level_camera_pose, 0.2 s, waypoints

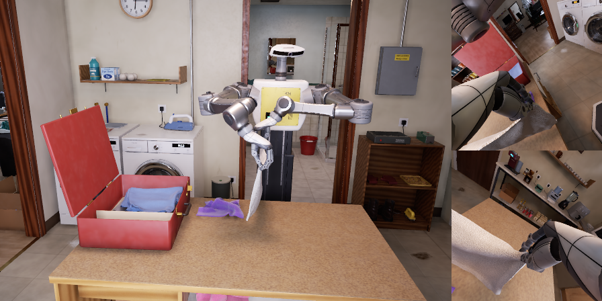R 147 437 1362, 0 100 0, 98 0 -20, 0, tips 19 51 131, 28 63 136, 6 60 135, -11 55 131. L 181 439 1707, 0 100 0, 100 0 -2, 0, tips 19 -52 131, 25 -60 135, 5 -58 134, -11 -52 130. Base. Camera 729, 0 27 96, 100 -1 0
R537609590500600500598500480000t500500500i500500500m500500500r500500500 L545610677500600500600500498000t500500500i500500500m500500500r500500500 B500500500

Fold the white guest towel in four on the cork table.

R537610590t504532480i493475489m499488494 Lt504469481i495524488m500509495
